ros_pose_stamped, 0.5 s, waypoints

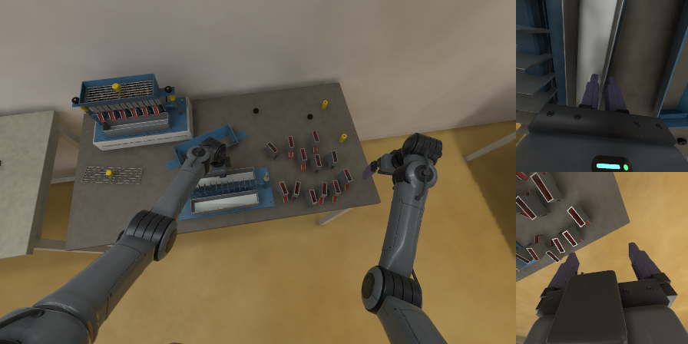R 551 -360 222, 0 0 -100, 0 -100 0, 94. L 541 217 43, -3 -1 -100, 95 31 -3, 17. Base. Camera 215 9 966, 36 6 -93, 16 -99 0
right_pose: {position: {x: 0.5511, y: -0.3597, z: 0.2223}, orientation: {x: -1.000, y: 0.000, z: 0.000, w: 0.000}}
right_gripper: {position: 0.0940}
left_pose: {position: {x: 0.5412, y: 0.2168, z: 0.0428}, orientation: {x: -0.589, y: -0.808, z: 0.012, w: 0.009}}
left_gripper: {position: 0.0171}
base: {forward: 0.0000, left: 0.0000, turn_left: 0.000}

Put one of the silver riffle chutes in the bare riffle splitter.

right_pose: {position: {x: 0.5510, y: -0.3596, z: 0.2223}, orientation: {x: -1.000, y: 0.000, z: 0.000, w: 0.000}}
left_pose: {position: {x: 0.5174, y: 0.2373, z: 0.1295}, orientation: {x: -0.606, y: -0.796, z: 0.012, w: 0.005}}
base: {forward: -0.0001, left: 0.0001, turn_left: 0.000}
